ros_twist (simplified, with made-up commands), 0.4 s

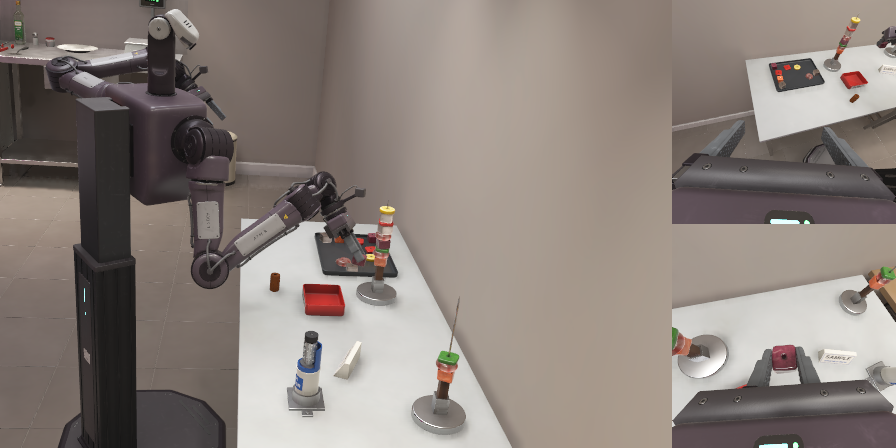R 382 -483 205, 27 -58 -77, -73 -64 23, 32. L 397 310 374, 47 -57 -67, -78 -63 0, 110. Base. Camera -775 -1714 950, 61 70 -37, 78 -62 10

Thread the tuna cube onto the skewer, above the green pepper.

right_twist: {linear: {x: -0.098, y: -0.205, z: 0.067}, angular: {x: -0.05, y: -0.06, z: -0.21}}
right_gripper: {position: 0.031}
left_twist: {linear: {x: 0.000, y: -0.001, z: 0.000}, angular: {x: 0.00, y: 0.00, z: 0.00}}
left_gripper: {position: 0.110}
cmd_vel: {linear: {x: 0.000, y: 0.000}, angular: {z: 0.000}}
